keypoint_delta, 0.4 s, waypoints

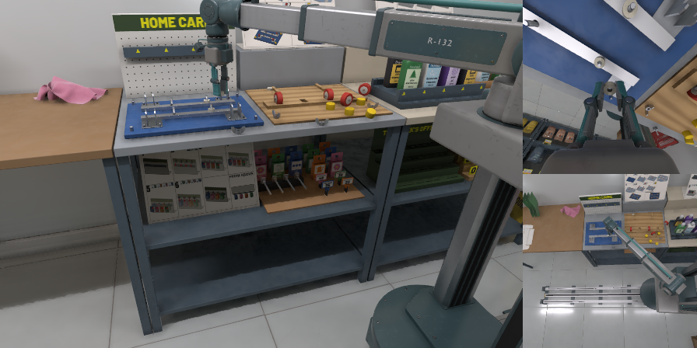R -126 300 1084, 1 100 0, 63 -1 78, 20. Base. Camera 1202, 1 49 87, 100 -1 0

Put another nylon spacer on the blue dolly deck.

R367508473513499511484500484
